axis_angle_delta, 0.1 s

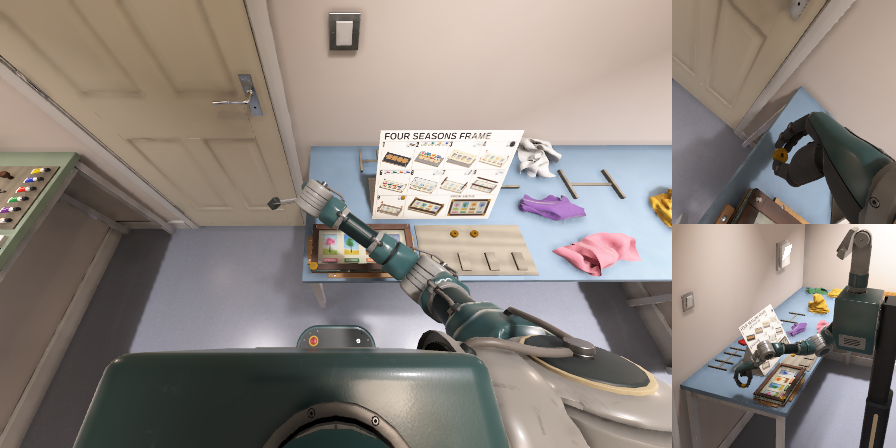R 525 82 858, 2 0 -100, 99 15 2, 17, tips 15 31 124, 24 62 125, 6 64 125, -10 40 59, -21 40 54. Base. Head 0 62. Camera 118 -1 1495, 47 0 -88, 0 -100 0

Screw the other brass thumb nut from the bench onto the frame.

position: -0.7 -0.1 0.4; rotation: -0.01 0.00 1.00 18.4; gripper: 0.2; thumb: 0.1 0.8 -0.2; index: -0.1 -0.4 -0.1; middle: 0.0 -0.4 -0.1; ring: 0.0 0.1 -0.2; little: 0.0 0.1 -0.2
base: 0.0 0.0 0.0
